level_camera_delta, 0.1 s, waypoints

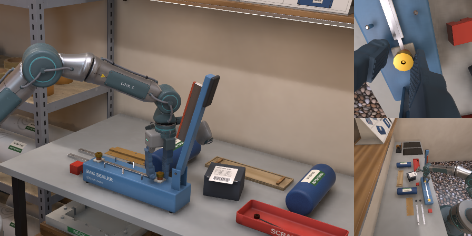R -9 761 1568, 0 100 0, 90 0 43, 32. Base. Camera 854, 1 34 94, 100 -4 0

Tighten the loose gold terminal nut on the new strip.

R500500502500477500500 B500501500
